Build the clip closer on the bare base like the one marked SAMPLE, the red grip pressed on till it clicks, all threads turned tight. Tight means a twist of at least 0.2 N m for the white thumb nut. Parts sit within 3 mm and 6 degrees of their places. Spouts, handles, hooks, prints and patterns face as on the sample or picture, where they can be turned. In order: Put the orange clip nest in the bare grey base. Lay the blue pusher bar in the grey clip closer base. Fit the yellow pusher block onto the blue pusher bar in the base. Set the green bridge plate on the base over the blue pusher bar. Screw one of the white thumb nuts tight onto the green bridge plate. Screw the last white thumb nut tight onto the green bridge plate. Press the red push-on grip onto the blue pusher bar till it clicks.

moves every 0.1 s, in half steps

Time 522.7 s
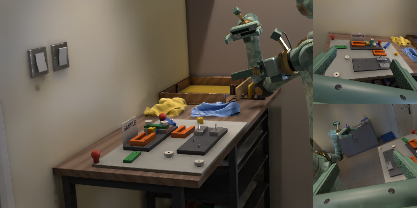C513 R579552748472515405408523531110e611613809 L559565622425527560563500578110e630613568

hold
B501503497
B504512489
L500500498 B509524479
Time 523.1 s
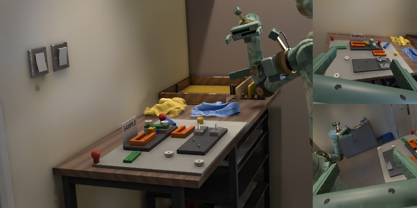C513 R579552747470515406408523533110e612613808 L557564622426527562564500577110e628613566

B513536469
R498498494 B517546460
B520553453
B523558449
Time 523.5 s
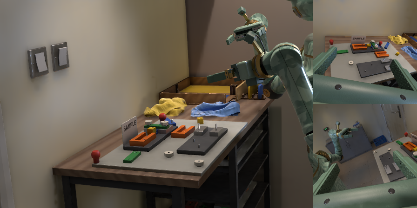C513 R578552737459515410413523544110e617613796 L541564615434527570573500568110e607612554

B524561447
B524561446
B522558449
B520552453
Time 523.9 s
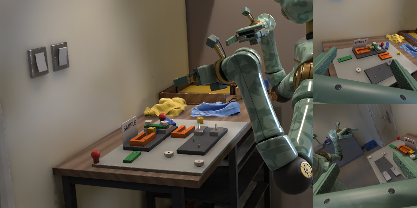C513 R574552726446515417421523556110e623613778 L519565611446527580583500556110e575612540

B517545460
B514535469
B509524479
B504512489
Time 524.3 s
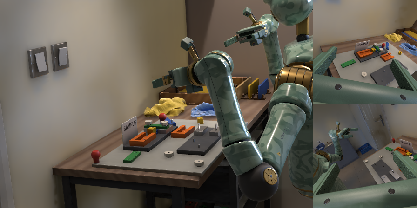C513 R572552721439516422425523563110e625613767 L508565610452527584587500549110e554612535

hold
R505500502
hold
hold
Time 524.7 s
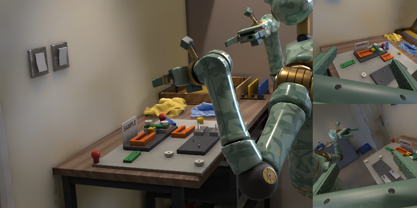C513 R572552721439515422426523563110e625613766 L508565611453527584587500549110e553613534

hold
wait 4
R497500499
R490500497502496499500
R482498492503492501500
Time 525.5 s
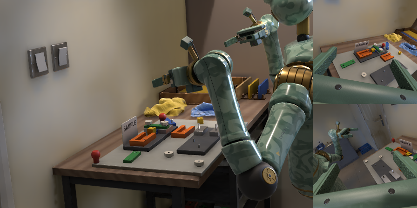C513 R571553720440516422425523562110e625613766 L508565611453527584587500549110e553613534

R472498487504490501500
R464502483506488500500
R455506480508486499500
R446508475510486498500
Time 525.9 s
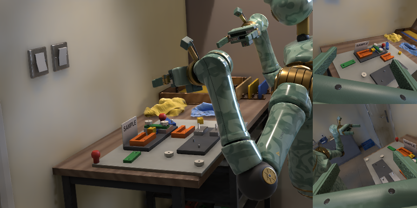C513 R564553717447520417420520556110e619609767 L508565611453527584587500549110e553613534

R440514471513486500500
R435522466516484498500e462466505
R429530464518484498500e462458507
R428540465522486496500e464456507
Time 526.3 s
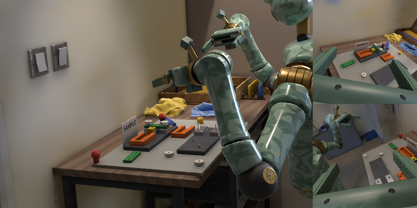C513 R550558710458530414414516548110e611602768 L508565611453527584587500549110e553612534

R428550465524488496500e463454505
R430558470526490495500e467452503
R432566478528492494500e469452503
R438572486530494495500e473450501
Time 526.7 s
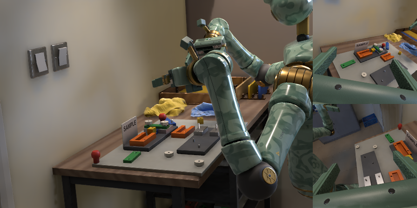C513 R535570704467547418410511542110e603592769 L508565611453527584587500549110e553612534

R444576497530494495500e477452502
R450574508530496495500e481452501
R456572518530498495500e485456501
R464566524528500496500e490460502
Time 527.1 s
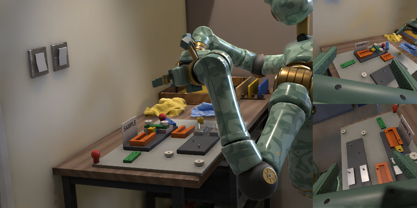C513 R525584704472563427409506541110e599583769 L508565611453527584587500549110e553612534

R472558529525500497500e492466501
R479546529523500498500e494472500
R484536527518500498500e496476499
R489526521512500498500e497484499
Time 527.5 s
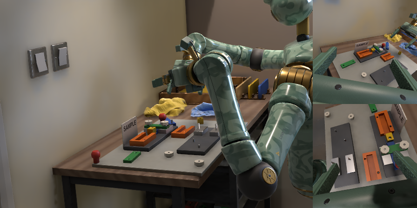C513 R519596710474576440409501540110e597576769 L508565611453527584587500549110e553613534

R494514513508502499500e500490500
hold
hold
hold
hold
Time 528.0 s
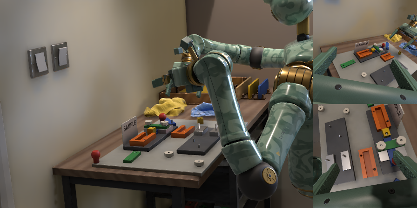C513 R518598712474578443409500541110e597575769 L508565611453527584587500549110e554613534

hold
R502498499
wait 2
R502516499500500500460
R500536500500500500460
R501558502500498500460
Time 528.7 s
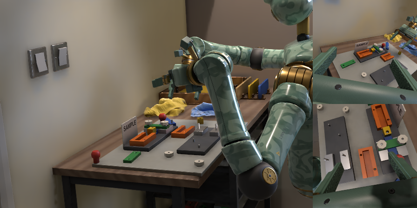C513 R518600712474578443409500541092e598577769 L508565611453527584587500549110e554612534

R501570502500498500481
R502568499
R502556499
R500540500
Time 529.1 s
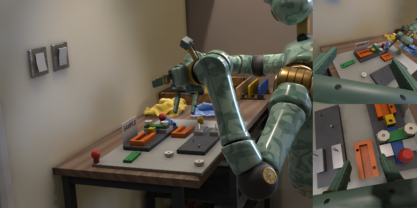C513 R518615712475578442409500540058e599584769 L508565611453527584587500549110e554612534

R500528500
R502514499
R502504499
hold
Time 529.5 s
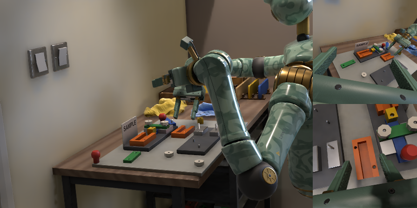C513 R518619712475578442409500540058e600585769 L508565611453527584587500549110e554612534

hold
R499514492
R500528487
R500530487
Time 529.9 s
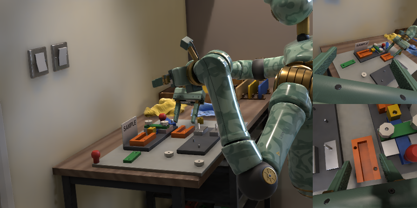C513 R518623710475578442409500540058e599587768 L508565611453527584587500549110e554612534

R499520492
R500510494
hold
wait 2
R500500500
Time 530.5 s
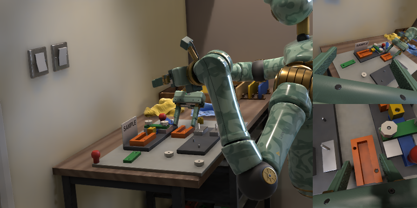C513 R518625709475578442409500540058e599588768 L508565611453527584587500549110e554612534

R500506500
R499510498
R499510496
R501510496
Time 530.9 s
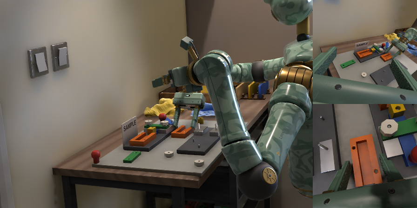C513 R517627709475578442409500540058e599589767 L508565611453527584587500549110e554612534

R501510496
R501510496
R499510496
R499508496
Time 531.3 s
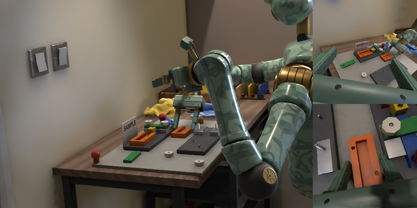C513 R517629708475578442409500540058e598590767 L508565611453527584587500549110e554612534

hold
hold
hold
R503500501500500500487
hold
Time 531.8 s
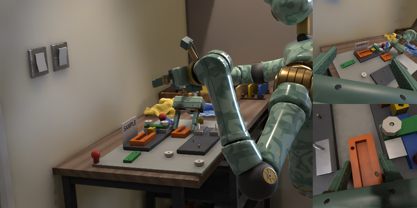C513 R517630708475578442409500540058e598591767 L508565611453527584587500549110e554612534

hold
R500498500
hold
hold
R502498499500500500490
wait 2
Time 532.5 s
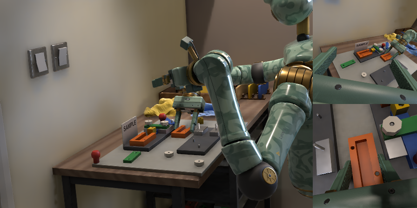C513 R517630708475578442409500540052e598591767 L508565611453527584587500549110e554612534

R500482500
R500460500
R502436499
R504422492500498500500
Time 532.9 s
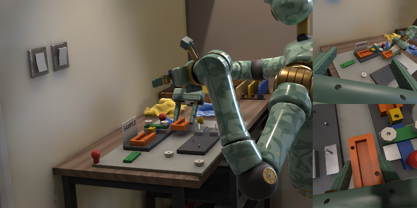C513 R517620708475578443409500540052e598587767 L508565611453527584587500549110e554613534

R508422463
R515434429
R521458399500498500500
R523476383
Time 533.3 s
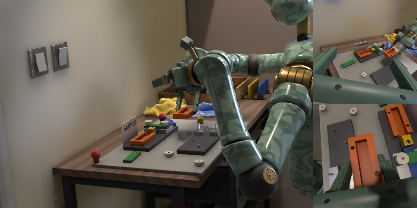C513 R521609692476578443408500539052e593582765 L508565611453527584587500549110e554612534

R524486379
R525488380498498501500
R522502386
R520520397500498500500
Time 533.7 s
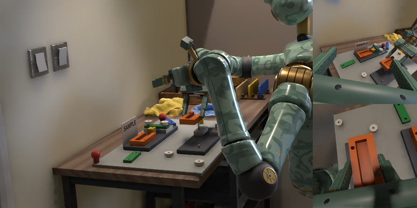C513 R525608670476578442408500539052e582582756 L508565611453527584587500549110e554612534

R515544435
R506558475
R503556497
R501542502
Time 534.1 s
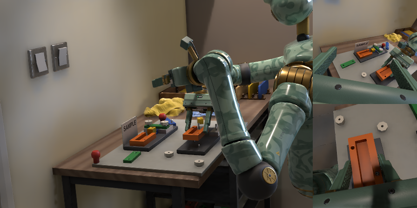C513 R526619661477578442407501538052e579588752 L508565611453527584587500549110e554612534

R501522502
R501508502
hold
hold
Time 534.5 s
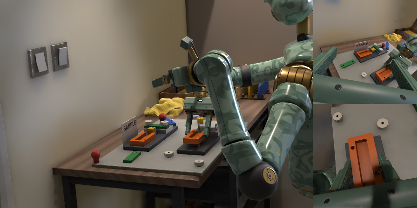C513 R526621662477578442407501538052e580590752 L508565611453527584587500549110e554612534

R502504499
R501508497498500501500
R500510500
R500508500
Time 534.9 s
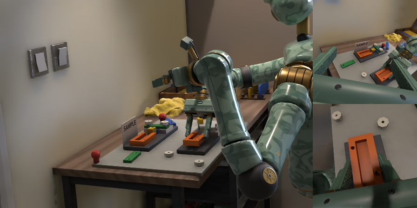C513 R526623661476577441407501538052e580591752 L508565611453527584587500549110e554613534

R500508500
R502508499
hold
hold
R504504501
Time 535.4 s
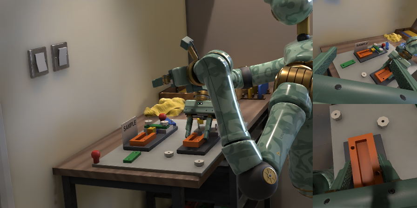C513 R526624661476577441407500538052e581592752 L508565611453527584587500549110e554612534

hold
R504506501
R504506501
R503510501
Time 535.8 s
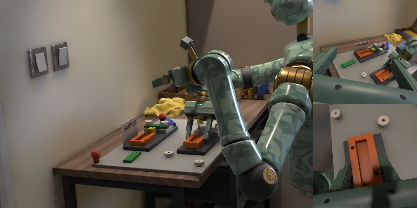C513 R527625661476577441407500538052e581592752 L508565611453527584587500549110e554613534

R503512501
R503514501
R501514502
R501518502
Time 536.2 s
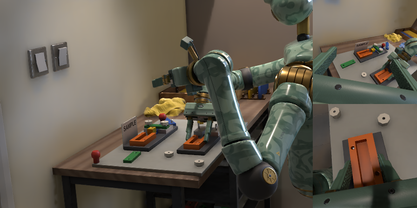C513 R527626661476578441407500538052e581593752 L508564611453527584587500549110e554612534

R501522504500500500500
R501524504
R501522504
R501514502
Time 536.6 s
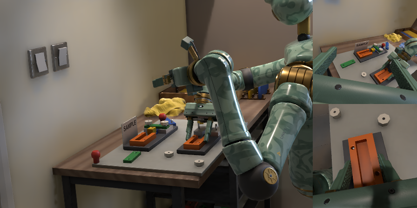C513 R527626661476577441407500538052e582594752 L508565611453527584587500549110e554613534

R501504502
R501502502
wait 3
R500500500500500500500
hold
hold
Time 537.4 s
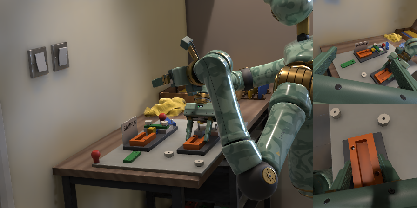C513 R526626661476577441407500538052e581593752 L508565611453527584587500549110e553612534

hold
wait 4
R502500499500500500521
hold
hold
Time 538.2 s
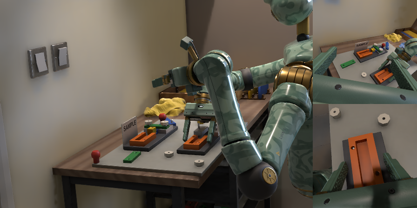C513 R526626661476577441407500538073e581594752 L508565611453527584587500549110e554612534

R500498500
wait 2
R502496499
R500482500500502500500
R500466500500506500500
R497458503502520499500
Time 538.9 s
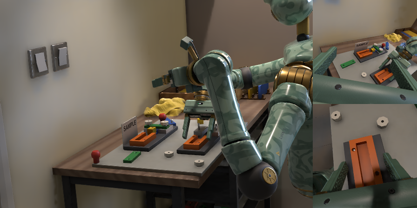C513 R526623661475577441408500539073e581592752 L508565611453527584587500549110e554612534

R495458510502534499500
R488466526504546499500
R484478544503552497500
R481486558503556497500
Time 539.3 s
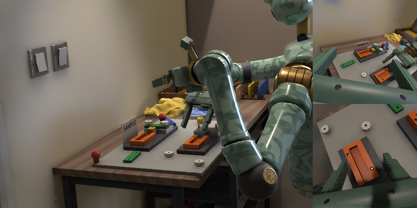C513 R524616667460579453424500565073e581587754 L508565611453527584587500549110e554612534

R479490565502556495500
R479492565502556495500
R481492564502556495500
R482492566504556494500
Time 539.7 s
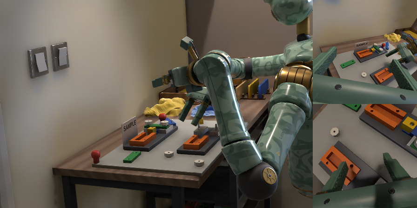C513 R520614679448580471452501588073e583583757 L508565611453527584587500549110e554613534

R482490568502556495500
R484492567502556495500
R484492567502558495500e494466500
R483492566502558495500e493450498
